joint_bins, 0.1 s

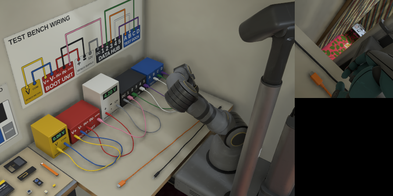R joints -54 50 -90 126 23 81 124, 258 -140 49, 5 -6 -100, -100 -2 -5, 3, tips 15 28 90, 15 51 92, 5 37 63. Torso joints 502. Base. Camera -226 906 995, 47 -64 -61, -80 -61 2

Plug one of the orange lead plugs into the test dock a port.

132 129 132 128 130 125 128 16 128 126 128 128 130 127 128 128 128 128 128 128 128
